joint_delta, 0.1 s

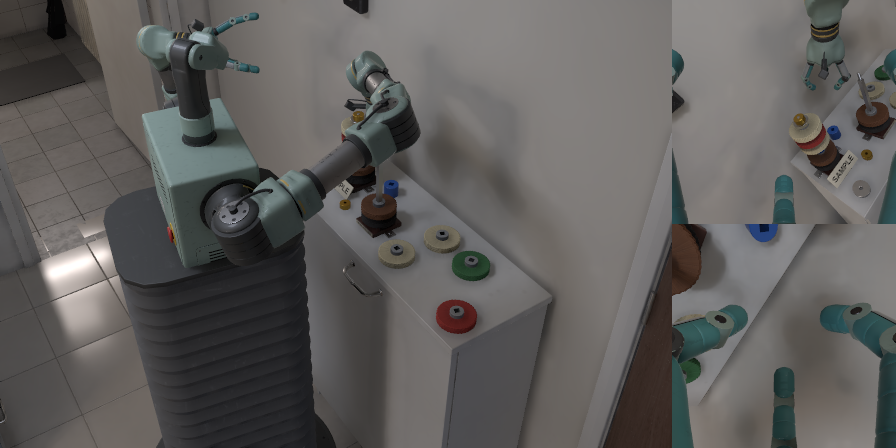R joints 105 -11 -101 75 -121 87 -132, 542 181 218, 40 10 -91, 88 23 42, 60, tips 0 -38 147, 33 19 146, -32 19 147. L joints 13 49 90 142 -103 124 -117, 240 382 421, 88 -47 -7, -47 -88 1, 142, tips 0 82 147, 71 -41 147, -71 -41 147. Torso joints 455. Base. Camera -183 -1300 1307, 27 72 -64, 93 -37 -2

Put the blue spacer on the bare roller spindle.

R424469473460447461526499t500500500i500500500m500500500 L502502499500501500502500 T499 B500500500
